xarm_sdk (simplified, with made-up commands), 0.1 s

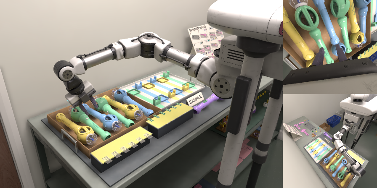R 685 315 119, 1 -41 -91, -13 -90 41, 38. Base. Camera -133 776 663, 65 -61 -46, -68 -73 0
arm.set_servo_cartesian([684.9, 314.8, 119.2, 155.8, -3.4, -6.6])
arm.set_gripper_position(293)
base.move(0.0, 0.0, 0.0)

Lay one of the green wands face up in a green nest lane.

arm.set_servo_cartesian([691.5, 336.8, 87.8, 153.2, -3.8, 0.3])
base.move(-0.2, 0.0, 0.0)
